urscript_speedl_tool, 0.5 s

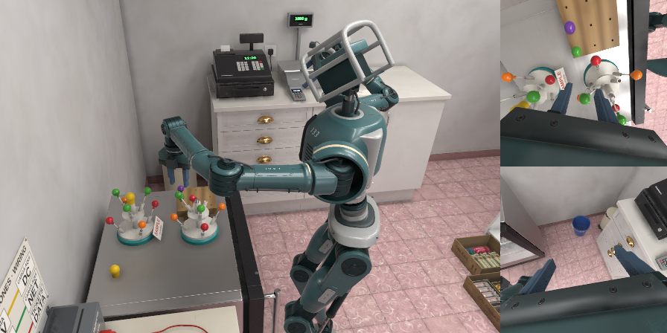R 253 594 1741, -63 75 22, 1 -27 96, 110. L -236 755 1118, 0 100 0, 95 0 -32, 42. Base. Camera 943, 0 53 85, 100 -1 0

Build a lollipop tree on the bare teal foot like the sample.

speedl(in_tool([0.000, 0.000, 0.000, 0.00, 0.00, 0.00]), a=5) # right
rq_move(0) # right
speedl(in_tool([0.074, -0.024, 0.041, 0.32, -0.19, -0.58]), a=5) # left
rq_move(158) # left
set_base([0.000, 0.000, 0.000])
